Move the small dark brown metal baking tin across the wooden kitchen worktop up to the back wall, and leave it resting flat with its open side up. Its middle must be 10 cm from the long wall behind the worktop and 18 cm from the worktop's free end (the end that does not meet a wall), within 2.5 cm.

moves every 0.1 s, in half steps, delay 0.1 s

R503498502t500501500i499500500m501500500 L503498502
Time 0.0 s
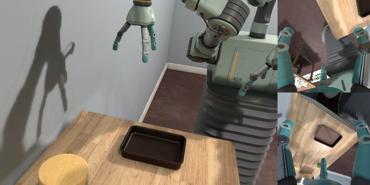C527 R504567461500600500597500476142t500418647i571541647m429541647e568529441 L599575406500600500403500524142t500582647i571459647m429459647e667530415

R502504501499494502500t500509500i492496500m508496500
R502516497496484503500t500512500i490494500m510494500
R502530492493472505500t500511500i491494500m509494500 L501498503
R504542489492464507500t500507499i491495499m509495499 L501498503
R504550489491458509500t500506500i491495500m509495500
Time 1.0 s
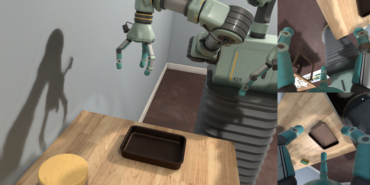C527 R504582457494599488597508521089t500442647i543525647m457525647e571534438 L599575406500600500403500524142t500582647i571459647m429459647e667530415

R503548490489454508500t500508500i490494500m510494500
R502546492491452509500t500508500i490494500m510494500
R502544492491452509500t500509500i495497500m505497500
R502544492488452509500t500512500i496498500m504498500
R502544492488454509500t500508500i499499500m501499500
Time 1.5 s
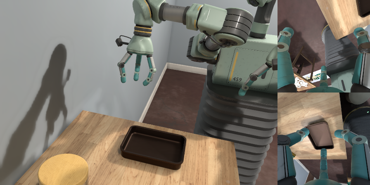C527 R504592454494598479586515549063t500455647i532519647m468519647e571535438 L599575406500600500403500524142t500582647i571459647m429459647e667530415

R502542492489454508500t500509498i486492496m514492496
R501540494489454508500t500504500i499500500m501500500
R501538494489454508500t500510498i490495497m510495497
R501538494488454509500t500500501i506503501m494503501
R503538495488452509500
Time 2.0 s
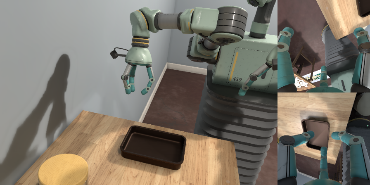C527 R504602452498595469562525575042t500468646i524514645m476514645e567534439 L599575406500600500403500524142t500582647i571459647m429459647e667530415

R503536495488452509500
R502536497489452508500t500499500i503502501
R502534497489454508500
R500532496489454508500
R502530497488454509500
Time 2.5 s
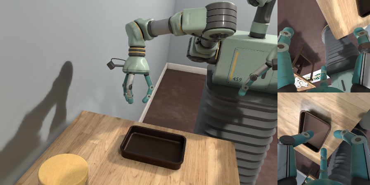C527 R504609450504592462532535588054t500465646i531518647m470517646e559531441 L599575406500600500403500524142t500582647i571459647m429459647e667530415

R502530497488452509500
R501530498488452509500
R501528498489452508500
R501526498491452509500e455490519
R501526498489454508500e453480527
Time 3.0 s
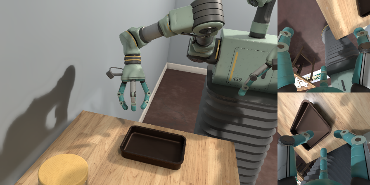C527 R504616449513590458498543590054t500465646i531518647m470517646e550529444 L599575406500600500403500524142t500582647i571459647m429459647e667530415

R500524500488454509500e443458549
R502524501489454508500e428434581
R502520501489456508500e419424601
R500516500491460509500e419434606
R500512500492466507500e431456588
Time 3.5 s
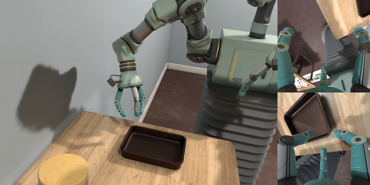C527 R505621449522587456470548582054t500465646i531518647m470517646e539520456 L599575406500600500403500524142t500582647i571459647m429459647e667530415

R500508500494472506500e447474567
R503504499495482504500e465488542
R503500499498490503500
hold
hold
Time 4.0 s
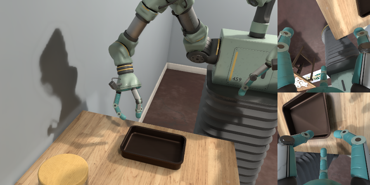C527 R504623449525587457456550575054t500465646i531518647m470517646e528513470 L599575406500600500403500524142t500582647i571459647m429459647e667530415

hold
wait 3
R504496505
hold
R504494505
hold
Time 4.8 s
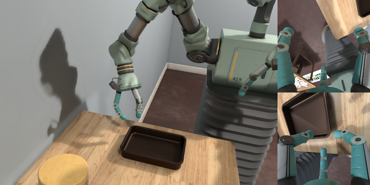C527 R504623449525587457456550575054t500465646i531518647m470517646e528513471 L599575406500600500403500524142t500582647i571459647m429459647e667530415

R503496502
hold
hold
R504516497t500505500i495497500m504498500e483512502
R505534496e464520507
R505550496t500505500i495497500m504498500e448528515
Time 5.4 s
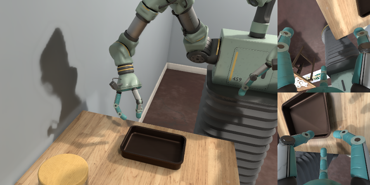C527 R505624449525587457456550575049t500467646i529516647m471516646e528513471 L599575406500600500403500524142t500582647i571459647m429459647e667530415

R503552499t500505500i495497500m504498500e444530519
R502546501500500500500t500505500i495497500m504498500e449528522
R503536502t500505500i495497500m504498500e457524520
R501524503t500505500i495497500m504498500e466520516
R502516505t500505500i495497500m504498500e475516511
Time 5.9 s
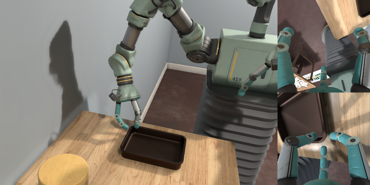C527 R505634448526587457456550574034t500475646i521512647m477513646e517517476 L598575406500600500403500524142t500582647i571459647m429459647e667530415

R499510506t500505500i495497499m504498500
R499506506t500505500i495497499m504498500
R500502504t500505500i495497500m504498500
Rt500505500m504498500
R503500504t500505500i496498500m504498500
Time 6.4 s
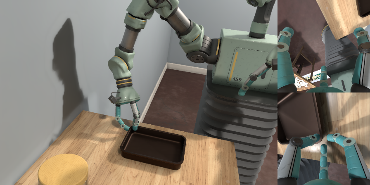C527 R504637449526587457456550574019t500483646i514508647m483510646e514519478 L599575406500600500403500524142t500582647i571459647m429459647e667530415

Rt500505500i495497500m504498500
Rt500499500m504497500
Rt500498500i496497500m504497500
Ri495497500m504497500
Ri495497500m504498500
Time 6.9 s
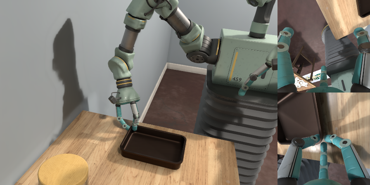C527 R504637449526587457456550575009t500485647i509505647m488507647e514519478 L599575406500600500403500524142t500582647i571459647m429459647e667530415

Ri500500499m504498500
Rm504498500
Rt500502499i497499498m501499499
Rt500509496i487493494m510494494
Rt500516492i478488486m518489487
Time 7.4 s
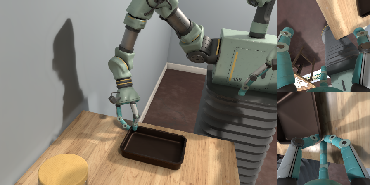C527 R504637449526587457456550575004t500485646i506504646m493504646e514519478 L599575406500600500403500524142t500582647i571459647m429459647e667530415

Rt500518490i477487483m521488484
R502490501t500514493i481489487m516491489
R502482501498498499500t500515492i479488485m518490487
R502470501t500517491i477486482m520489485
R502458501t500514493i481489487m516491489
R503448502
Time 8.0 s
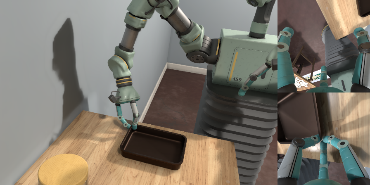C527 R504635449526587457455550574001t500486646i505503646m494503646e515518478 L599575406500600500403500524142t500582647i571459647m429459647e667530415

R503444504t500516491i479487484m518490487
R503454502t500519489i477486482m520489485
R503470502t500521488i475484479m522488483
hold
hold
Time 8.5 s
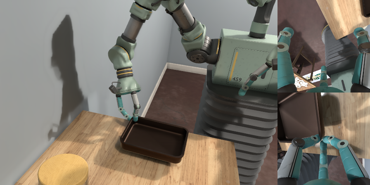C527 R504626449526587458455550574001t500486646i505503646m493503646e521512479 L599575406500600500403500524142t500582647i571459647m429459647e667530415

hold
hold
R499496511497510498500
R495496518497520498500
R491496529498534499500
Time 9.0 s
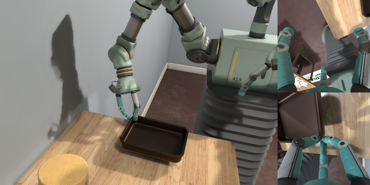C527 R504626449525587457457550575001t500486646i505503646m493503646e520512481 L599575406500600500403500524142t500582647i571459647m429459647e667530415

R489496533498542499500
R489496533498546499500
R490496531498548499500
R492496527498548499500
R491496525500548500500
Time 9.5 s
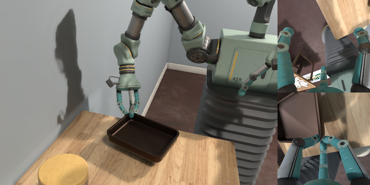C527 R501626455513586451479551584001t500486646i505503646m493503646e520510484 L599575406500600500403500524142t500582647i571459647m429459647e667530415

R491496520498550499500i476483479m522489484
R493496517498550499500
R495496513498550499500
R495496509500548500500e539510437
R493496505500548500500e549520420
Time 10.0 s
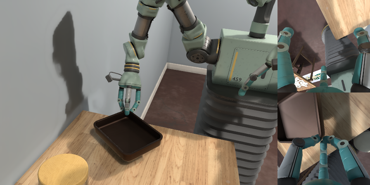C527 R498626459494586450512550586001t500486646i505503646m493503646e525509479 L599575406500600500403500524142t500582647i571459647m429459647e667530415

R493496501498548499500e559530402
R491496495497548501500e567542395
R490498492497548501500e568542403
R490502490497548501500t499520488i476483478m521490485e567548409
R488510489497548501500e567558409
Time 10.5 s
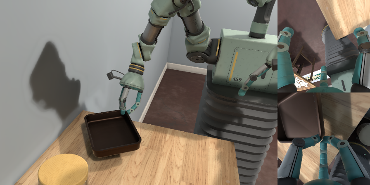C527 R496627458477587456541550576001t500486646i505503646m494503645e538516459 L599575406500600500403500524142t500582647i571459647m429459647e667530415

R485518485497550501500e564566414
R484524480499548502500e562566425
R484526475497546501500e554556440
R483526477499542502500e547550453
R486524481497536501500
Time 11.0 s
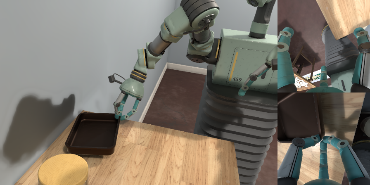C527 R492631455465587465563550560001t500486646i505503646m494503645e548526447 L599575406500600500403500524142t500582647i571459647m429459647e667530415

R488522484499528502500i475482477
R493518492
R497514496499508502500
R502508501
hold
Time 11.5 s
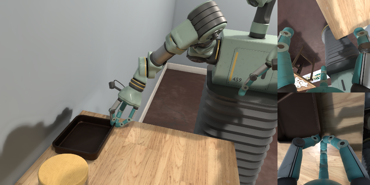C527 R489636452459587472573550547001t500486646i505502646m494503645e552534441 L599575406500600500403500524142t500582647i571459647m429459647e667530415

Rt499520487m519490486
hold
hold
R501496503500500500500t500511495i486490490m510495494
Rt500500501i499500500m501500500
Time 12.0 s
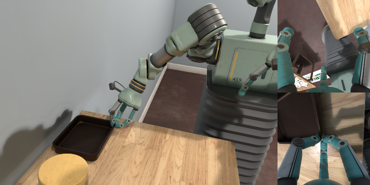C527 R489637452459587472573550547001t500486646i505502646m495503645e552535440 L599575406500600500403500524142t500582647i571459647m429459647e667530415

Rt500499500i501501500m499501500
Rt500498500i502501500m497502500
Rt500497499i503502499m497502500
Rt500493499i510506499m491505500
Rt500484499i518511499m485509501
